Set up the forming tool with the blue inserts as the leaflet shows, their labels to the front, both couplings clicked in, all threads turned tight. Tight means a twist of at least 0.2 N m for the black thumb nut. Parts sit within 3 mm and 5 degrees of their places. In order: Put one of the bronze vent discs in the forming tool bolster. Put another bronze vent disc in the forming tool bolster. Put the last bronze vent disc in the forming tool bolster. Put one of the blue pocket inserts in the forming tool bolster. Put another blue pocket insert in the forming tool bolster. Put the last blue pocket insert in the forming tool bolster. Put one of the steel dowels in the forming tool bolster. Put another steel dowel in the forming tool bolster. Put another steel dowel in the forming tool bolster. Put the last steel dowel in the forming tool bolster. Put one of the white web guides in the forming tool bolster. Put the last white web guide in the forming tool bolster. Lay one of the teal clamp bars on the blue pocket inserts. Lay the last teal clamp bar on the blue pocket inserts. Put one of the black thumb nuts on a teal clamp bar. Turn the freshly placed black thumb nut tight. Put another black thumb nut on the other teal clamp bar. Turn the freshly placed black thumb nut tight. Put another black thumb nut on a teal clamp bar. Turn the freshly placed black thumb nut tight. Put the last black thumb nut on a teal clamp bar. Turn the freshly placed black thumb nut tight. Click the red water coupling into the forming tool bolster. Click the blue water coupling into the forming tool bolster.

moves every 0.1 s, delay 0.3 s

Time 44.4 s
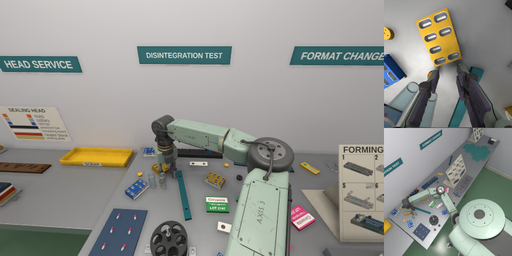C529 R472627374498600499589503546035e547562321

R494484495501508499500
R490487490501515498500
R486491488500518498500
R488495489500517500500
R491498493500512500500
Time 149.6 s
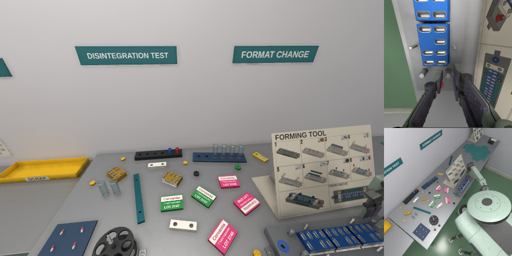C529 R642616318512599501489500599020e592566239

R439500472500489502540
R434500478499488502540
R433501490499487502540
R432501500499486502533
R433501509499486502500
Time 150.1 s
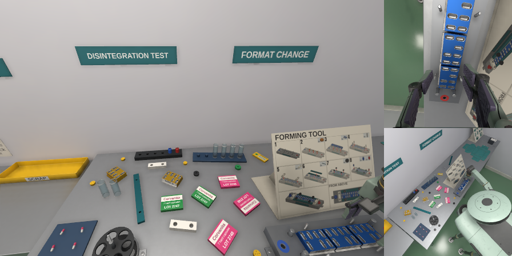C529 R616606307512599503475500597064e587561220

R434500514499485502500
R434500520499485502500
R435500523499484503500
R435501526499483503500
R437501526499484502500
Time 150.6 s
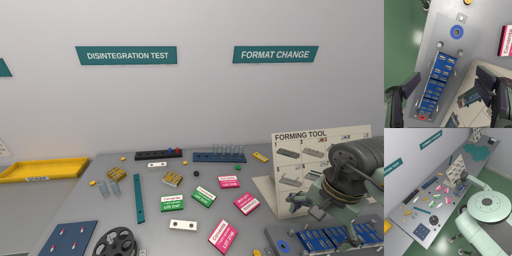C529 R582606309509599505452501588101e585559216

R436500526499483502500
R436500526500483502500
R437500526500483502500
R437500526499483502500
R437500526499483501500
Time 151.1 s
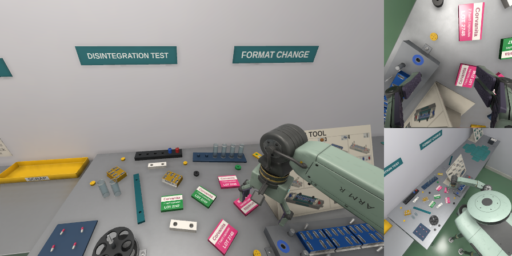C529 R552606320506600504431501572101e589555237

R437501526499484501500e482489564
R438500526499484501500
R438500527499483502500e475508568
R438500528500484502500e471515567
R438501531500484502500
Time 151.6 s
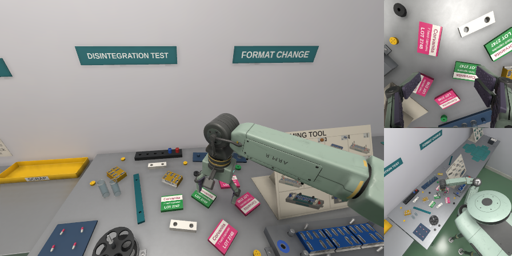C529 R520606333503600504413501549101e584551269

R441500534500485501500
R444500539499485501500
R449500544500486500500
R454500548500487500500
R458500553500487501500
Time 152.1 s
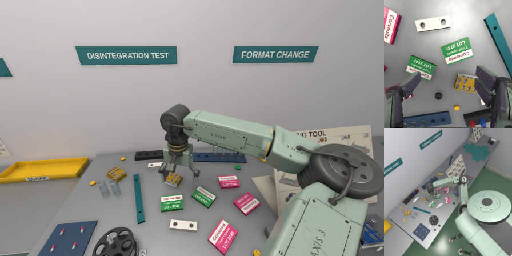C529 R486606350501600502402500520101e567553302

R462500557500488501500
R470501557500490501500
R476500555501491500500e451501519
R485500545501493500500
R490499534502495500500
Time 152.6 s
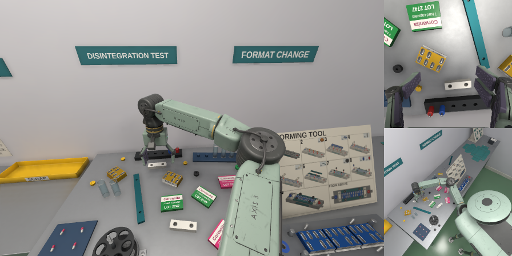C529 R463606375500600499400500497101e540556323

R496500520
hold
hold
hold
hold
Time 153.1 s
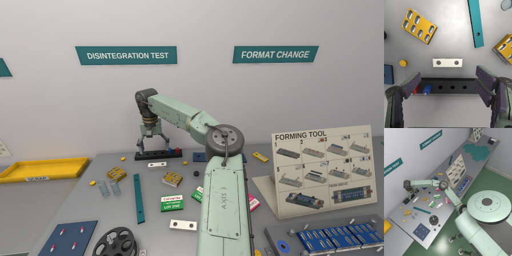C529 R456607392500600499401500488101e520558330

R501500501
R501509500
R500525499
R500539498
R500541499
R500536499
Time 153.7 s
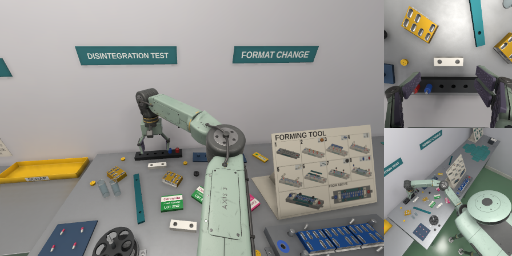C529 R457607393500600500401500488101e521558330

R500528500
R500521500
R500514500
R500508500
hold
